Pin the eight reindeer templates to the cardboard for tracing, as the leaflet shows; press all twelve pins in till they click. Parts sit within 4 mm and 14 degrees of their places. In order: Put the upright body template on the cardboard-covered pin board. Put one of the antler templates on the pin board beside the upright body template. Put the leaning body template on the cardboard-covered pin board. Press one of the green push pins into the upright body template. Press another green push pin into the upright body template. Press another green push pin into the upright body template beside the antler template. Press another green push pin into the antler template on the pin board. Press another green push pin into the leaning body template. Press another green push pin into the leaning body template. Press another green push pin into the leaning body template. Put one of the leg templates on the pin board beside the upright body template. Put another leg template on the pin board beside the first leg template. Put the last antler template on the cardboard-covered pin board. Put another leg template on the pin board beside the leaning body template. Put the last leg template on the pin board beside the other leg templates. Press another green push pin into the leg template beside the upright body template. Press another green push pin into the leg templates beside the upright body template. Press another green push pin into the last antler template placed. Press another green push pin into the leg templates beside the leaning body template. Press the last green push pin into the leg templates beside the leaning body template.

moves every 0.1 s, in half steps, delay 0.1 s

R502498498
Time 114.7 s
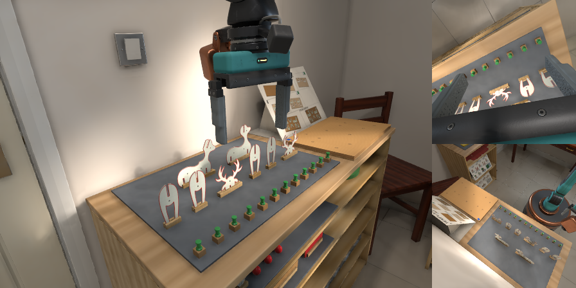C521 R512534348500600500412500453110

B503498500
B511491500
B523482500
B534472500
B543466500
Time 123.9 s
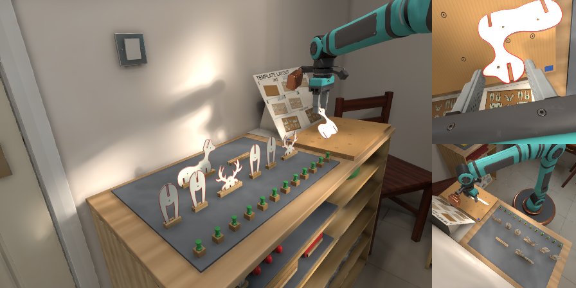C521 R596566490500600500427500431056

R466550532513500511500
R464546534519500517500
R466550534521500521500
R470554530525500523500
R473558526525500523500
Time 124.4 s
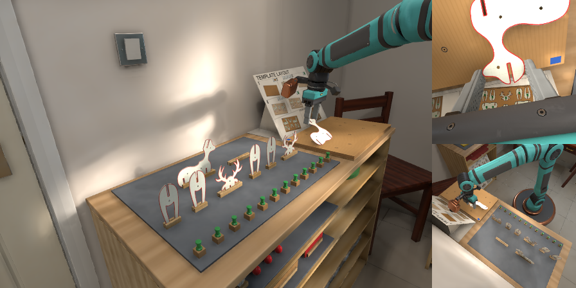C521 R590577496489599511427499431057

R479560519527500522500
R485556513525500523500
R492540506
hold
hold
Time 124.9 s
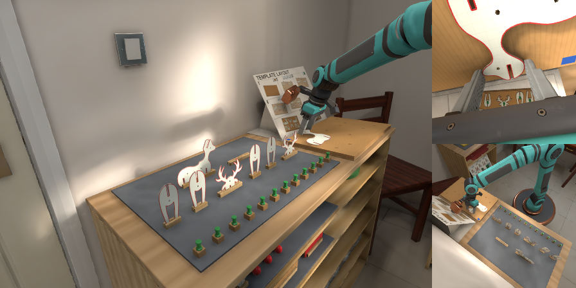C521 R587587500477594524427500431056

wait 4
R498498498
hold
R496498496
R498496496
hold
hold
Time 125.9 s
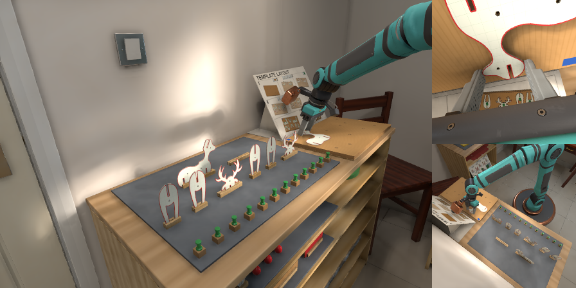C521 R586588499477594525427500431056

hold
R498500500
R496502500500498502500
hold
hold
hold
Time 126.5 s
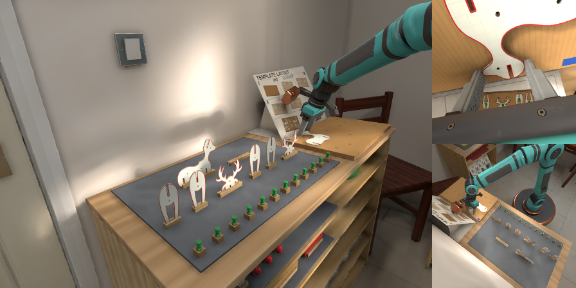C521 R586588500476594524428499431056

R500498498
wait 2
R500498498502500500540
R500498498502500500540
R500498498500500500540
R500498498500500500522
hold
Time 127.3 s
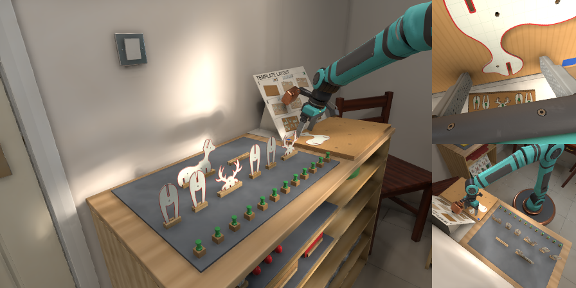C521 R586588500476594525428500431110

hold
R500484498
R500458498
R498426492
R493396482502500502500
R484388461506500504500
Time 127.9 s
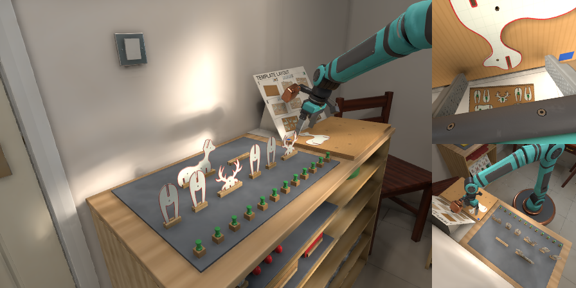C521 R586584500476594525428500431110

R472394435508500508500
R461418406513502511500
R453446387515502513500
R449474373517502515500
R446492369517500517500
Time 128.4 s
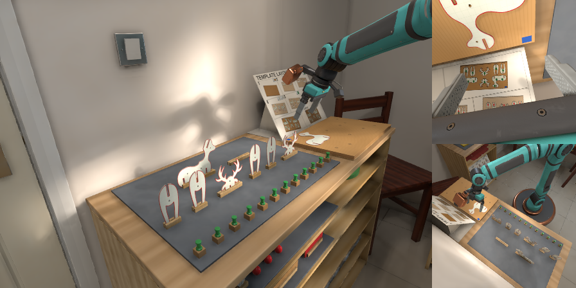C521 R580564484470590532427500431110

R444502367517500517500
R446504367517502517500
R444508367517502517500
R444510371517502517500
R446522399515500515500
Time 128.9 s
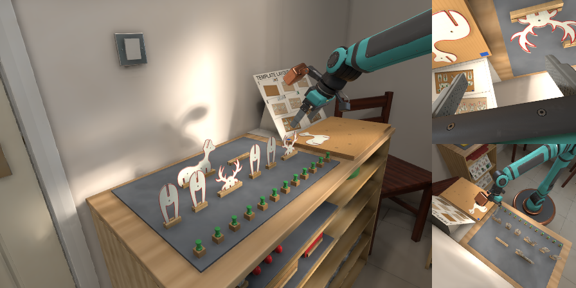C521 R569565458461581543427500432110

R451536445
R463538484504500506500
R478528503
hold
hold
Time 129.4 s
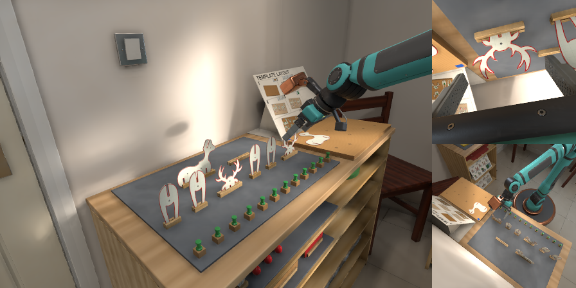C521 R561571449457577547426500432110

hold
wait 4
R502498500
hold
hold
hold
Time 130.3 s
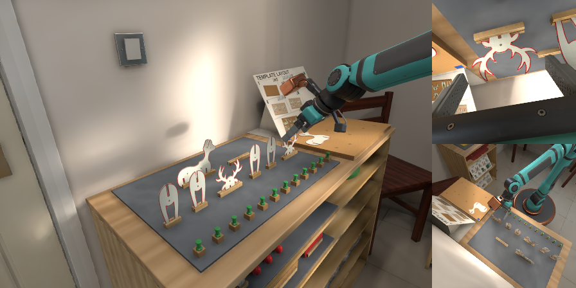C521 R561571449456577547426500432110

R494508504
R489518513
R483528519
R481530521
R487520513
hold
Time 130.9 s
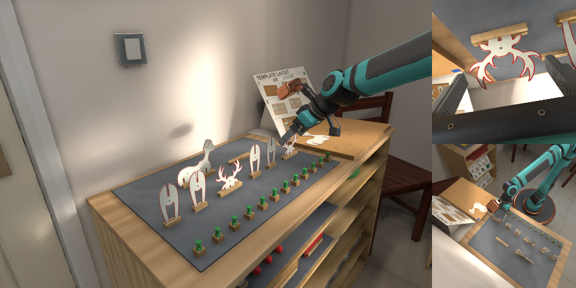C521 R558576452456577547426500432110

R498502500
hold
hold
R500498500500500500490
hold
hold
